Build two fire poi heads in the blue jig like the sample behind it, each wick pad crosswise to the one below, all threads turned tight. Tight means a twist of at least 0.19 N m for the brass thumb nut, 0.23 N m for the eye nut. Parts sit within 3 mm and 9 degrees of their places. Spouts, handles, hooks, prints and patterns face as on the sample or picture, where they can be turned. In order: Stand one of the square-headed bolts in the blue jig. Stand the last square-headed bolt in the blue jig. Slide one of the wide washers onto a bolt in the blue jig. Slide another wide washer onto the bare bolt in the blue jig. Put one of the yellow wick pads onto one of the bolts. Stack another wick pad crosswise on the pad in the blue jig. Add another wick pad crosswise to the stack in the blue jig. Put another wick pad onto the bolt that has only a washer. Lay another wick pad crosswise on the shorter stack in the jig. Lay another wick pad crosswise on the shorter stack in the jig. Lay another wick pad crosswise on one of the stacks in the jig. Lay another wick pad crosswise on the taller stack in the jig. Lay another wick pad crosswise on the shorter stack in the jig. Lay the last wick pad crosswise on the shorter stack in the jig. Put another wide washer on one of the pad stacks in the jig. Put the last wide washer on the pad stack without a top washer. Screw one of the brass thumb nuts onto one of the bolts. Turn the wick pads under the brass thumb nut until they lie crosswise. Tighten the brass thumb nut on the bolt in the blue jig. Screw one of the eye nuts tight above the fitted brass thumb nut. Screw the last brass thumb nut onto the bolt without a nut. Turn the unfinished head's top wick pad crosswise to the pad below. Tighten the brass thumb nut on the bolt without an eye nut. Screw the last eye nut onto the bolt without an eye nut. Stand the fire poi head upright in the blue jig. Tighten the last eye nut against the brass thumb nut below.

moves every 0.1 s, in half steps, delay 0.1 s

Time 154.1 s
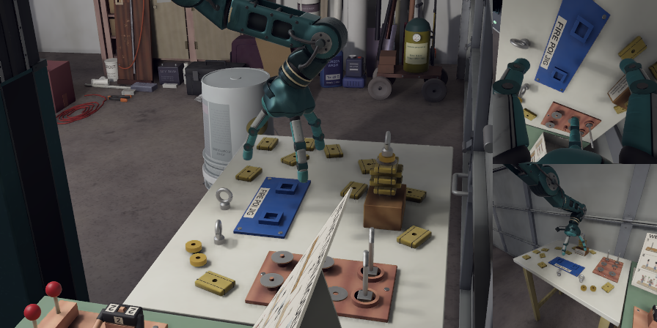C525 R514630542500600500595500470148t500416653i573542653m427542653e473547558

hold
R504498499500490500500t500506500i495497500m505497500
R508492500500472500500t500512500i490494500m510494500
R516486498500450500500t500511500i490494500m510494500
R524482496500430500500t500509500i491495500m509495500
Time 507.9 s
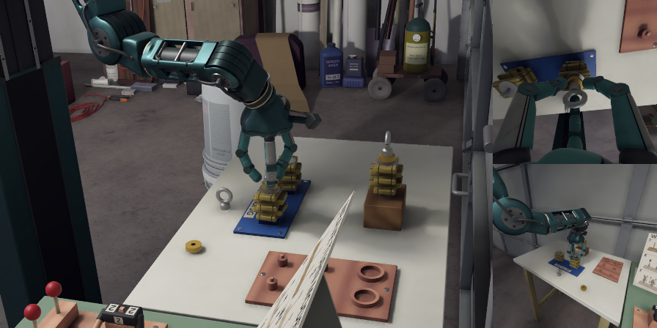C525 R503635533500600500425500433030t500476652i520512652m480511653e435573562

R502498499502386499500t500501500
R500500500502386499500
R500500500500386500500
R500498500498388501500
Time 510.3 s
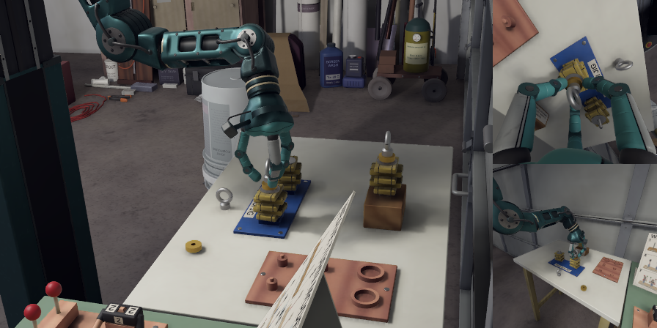C525 R503635533500600500476500597029t500477652i520512652m480511653e437575572

Rt500505500i496498500m505497500
hold
Rt500505500i496497500m505497500
Rt500505500i496497500m505497500
Rt500505500i496497500m505497500
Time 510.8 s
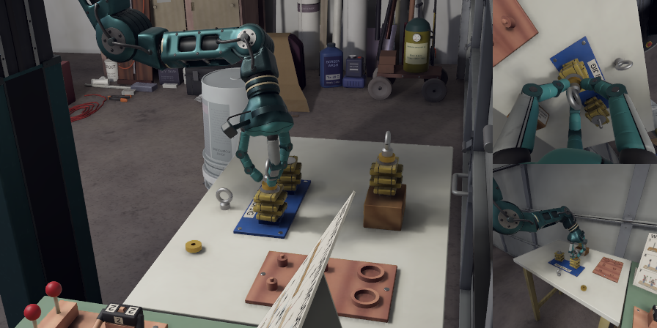C525 R503635533500600500476500597020t500482652i516509653m485509653e437575572

Rt500499500i495497500m500500499
Rt500503498i497498498m504497497
Rt500508496i492496495m510494494
Rt500510496i491495494m512493494
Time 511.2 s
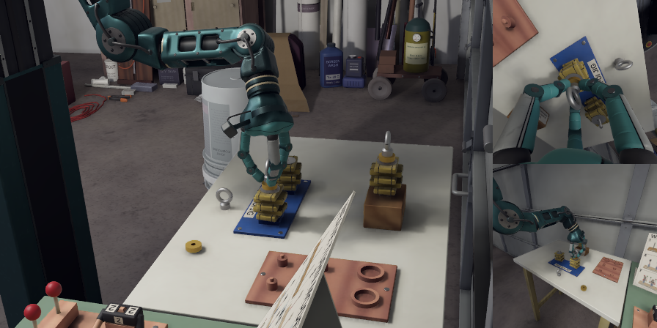C525 R503635533500600500476500597016t500483653i514508653m486508653e437575572

R500500500500502500500
R500500500500524500500
R501500502500552500500
R501500502500582500500
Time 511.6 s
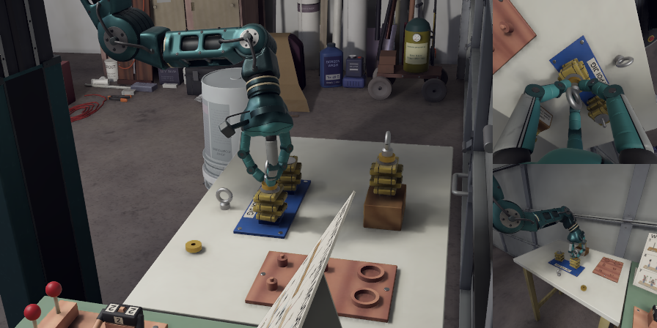C525 R503635533500600501488500599014t500484652i513507652m487508652e438574572

R503500501500606500500
R502500499501618502500
R502500499501620502500t500510496m510493495
R499500498500618500500t500511495i490494495m512492494
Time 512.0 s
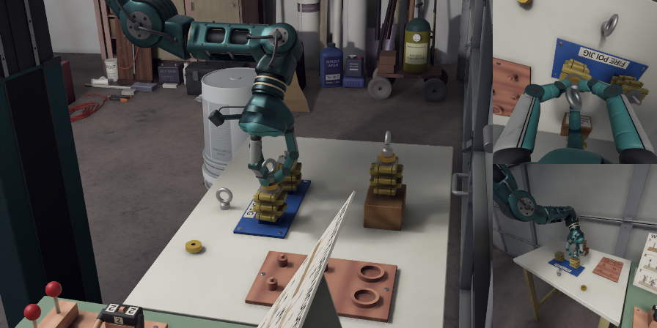C525 R503635533501600500569499573014t500484653i513507652m487507652e454564567

R499500498500618500500i489493494m512492493
R499500498502618499500t500512494m513492493
R500500500502620499500i489493494m513491493
R498500501502620499500m513491492
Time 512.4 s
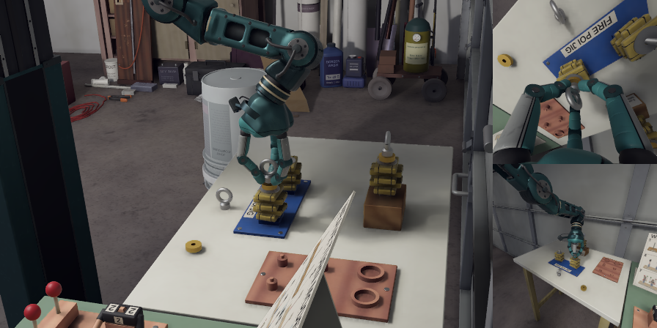C525 R504635533502600500600498506014t500484652i513507652m487507652e463554560

R497500499502620499500m513491492
R497500499502618499500i489493493m513491492
R498500501502618499500i489493493m513491492
R498500501503620501500i489492493m513491492
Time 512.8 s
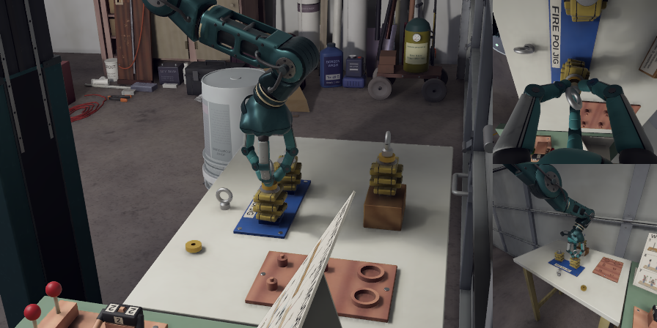C525 R503635533501600499569498428014t500484652i513507652m488507652e463549551

R500500500503620501500i489493494m512491493
R500500500502620499500i489492494m512491493
R498500501502618499500i489492494m512491493
R498500501502618499500i489492494m512491493
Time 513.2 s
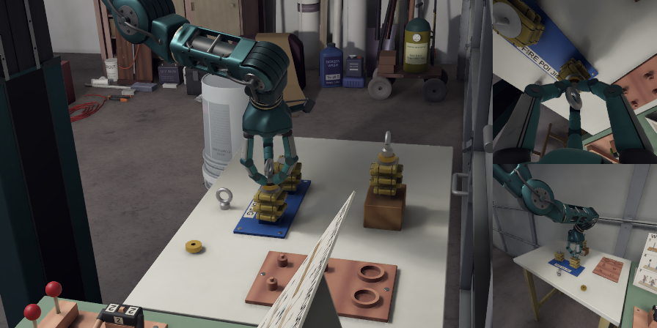C525 R503635533500600499478499402014t500484652i513507652m488507652e447564554

R499500503502620499500i489492494m512490493
R499500503500620500500i489492494m512490493
R499500503500618500500i489492494m512490493
R501500502499616498500i489492494m512490493
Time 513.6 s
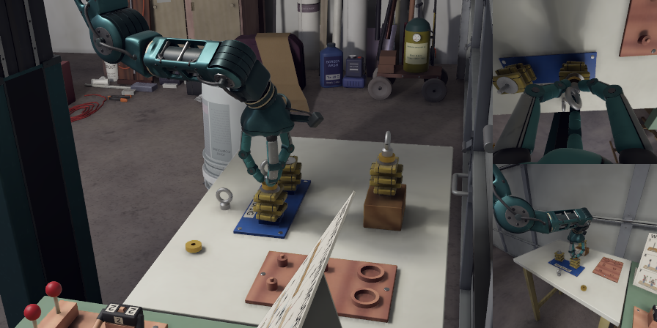C525 R503635533499600500417499444014t500484653i513507652m488507652e437572560

R501502502499614498500i489492493m512490492
R500500500499602498500i489492494m512490493
R500500500500584500500i490492494m512490493
R503500501498554501500i490492494m512490493
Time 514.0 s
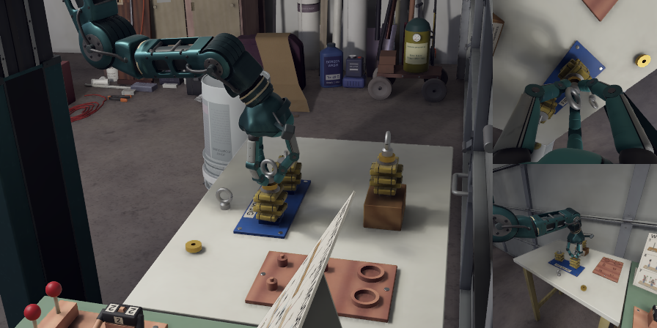C525 R503635533500600501402500518014t500484653i513507652m488507652e429577569

R503500501498524501500i490492494m512490493
Ri490492494m511490493
Ri490492494m511490493
Rt500511495i491492495m510491494
R500500500500498500500t500505498i496496498m505496498
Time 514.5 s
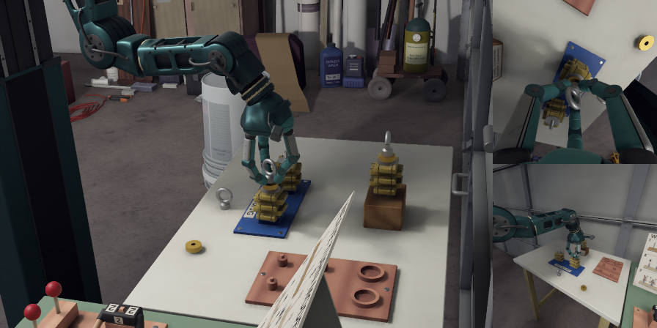C525 R503635533500600500406500535014t500484653i513507652m488507652e429577571

Rt500499500i501500500m499500500
R500500500500492500500t500499500
R500502500500484500500t500499500i501501500m498501500
R500502500500458500500t500498500i502501500m498501500
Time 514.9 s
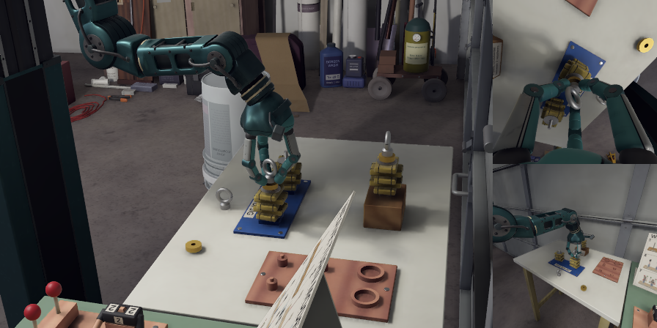C525 R503635533500600500405500531017t500482653i514508652m486508653e429577571

R500500500500424500500t500496500i503502500m497502500
R500500500500400500500t500495499i506503499m494503499
R501500497500390500500i505503500m495503500
R501500497500386500500t500499500i503502500
